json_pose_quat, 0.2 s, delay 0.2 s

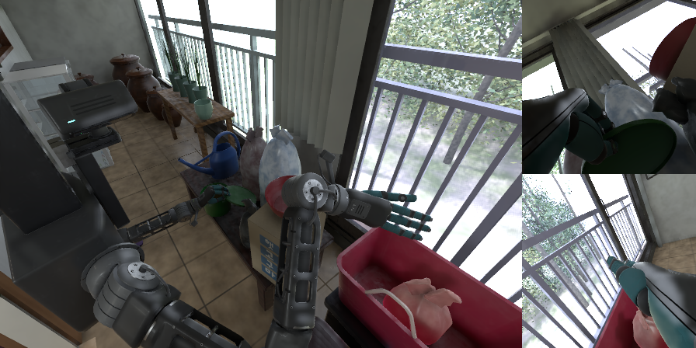R 553 -539 598, 87 0 -50, 0 -100 0, 28, tips 55 104 75, 27 143 97, 4 150 106, -18 145 97. L 545 98 232, 88 -35 -31, -28 15 -95, 0, tips 16 -40 123, 23 -53 125, 4 -53 124, -12 -52 122. Base. Camera 72 -625 1002, 55 57 -61, 69 -72 -4
{"right": {"position": [0.553, -0.539, 0.598], "rotation": [0.000, 0.866, 0.000, 0.501], "gripper": 0.028, "thumb": [0.055, 0.104, 0.075], "index": [0.027, 0.143, 0.097], "middle": [0.004, 0.150, 0.106], "ring": [-0.018, 0.145, 0.097]}, "left": {"position": [0.545, 0.098, 0.232], "rotation": [0.340, -0.444, 0.678, -0.478], "gripper": 0.000, "thumb": [0.016, -0.040, 0.123], "index": [0.023, -0.053, 0.125], "middle": [0.004, -0.053, 0.124], "ring": [-0.012, -0.052, 0.122]}, "base": [0.000, 0.000, 0.000]}

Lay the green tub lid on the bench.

{"right": {"position": [0.553, -0.538, 0.599], "index": [0.026, 0.144, 0.097], "middle": [0.004, 0.153, 0.102], "ring": [-0.018, 0.145, 0.098]}, "left": {"position": [0.548, 0.105, 0.180], "rotation": [0.333, -0.448, 0.691, -0.459], "thumb": [0.017, -0.062, 0.114], "index": [0.020, -0.039, 0.118], "middle": [0.005, -0.048, 0.122], "ring": [-0.012, -0.048, 0.120]}}
